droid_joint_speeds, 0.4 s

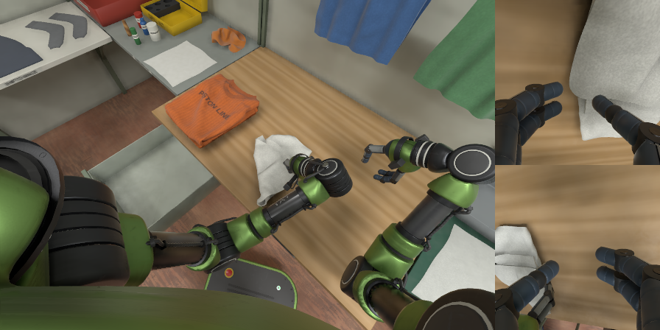R joints 22 11 129 56 -108 134, 500 -260 992, 21 17 -96, -51 -82 -26, 39, tips 0 -29 145, 12 27 146, -12 28 147. L joints -49 15 100 -55 -110 -91, 482 -57 866, 27 3 -96, 50 85 17, 31, tips 0 25 146, 12 -24 147, -12 -24 147. Torso joints 568. Base. Head 15 60. Camera 98 15 1557, 48 13 -87, 26 -97 0

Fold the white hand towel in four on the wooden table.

[0.00, 0.00, 0.00, 0.00, 0.00, 0.00, 0.69, 0.000, 0.000, 0.000, 0.000, 0.000, 0.000, 0.000, 0.000, 0.000, -0.01, 0.01, -0.03, -0.02, 0.00, 0.00, 0.75, 0.000, 0.000, 0.000, 0.000, 0.000, 0.000, 0.000, 0.000, 0.000, 0.000, 0.000, 0.000, 0.000, 0.00, 0.00]
